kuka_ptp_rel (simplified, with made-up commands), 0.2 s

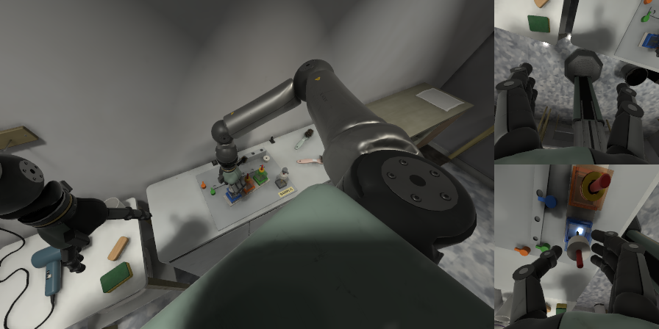R joints 88 43 -119 106 -61 -10 -41, 457 -240 118, -1 -1 -100, -98 -21 1, 46, tips 0 -33 145, 23 31 147, 0 31 147, -23 30 146. L joints 122 33 -107 131 -73 21 -83, 391 124 381, 0 0 -100, 0 -100 0, 126, tips 0 76 145, 23 -74 147, 0 -74 147, -23 -74 147. Torso joints 883. Base. Head -39 53. Camera 113 -47 801, 46 -38 -80, -63 -78 0

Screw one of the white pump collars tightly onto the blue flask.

R: PTP_REL {A1 1.20, A2 -1.10, A3 -2.73, A4 0.10, A5 1.96, A6 0.14, A7 -23.28}
R: GRIP(46.4)
L: PTP_REL {A1 -0.49, A2 -0.10, A3 -0.30, A4 0.08, A5 0.21, A6 -0.70, A7 0.09}
SET_torso({t1 4.3})
